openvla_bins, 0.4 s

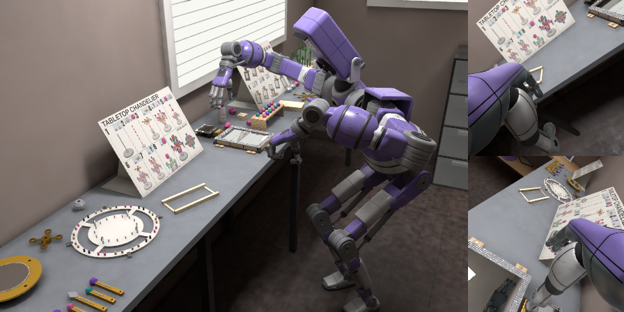R -41 -228 1903, 3 89 45, -47 41 -78, 94, tips 15 -8 124, 21 102 126, 4 101 126, -12 102 122. L 158 22 1457, 2 89 45, 89 18 -42, 31, tips 15 -15 107, 16 -78 108, 7 -43 74, -10 -40 66. Base. Camera 827, -3 -89 -45

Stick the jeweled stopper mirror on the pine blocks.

done
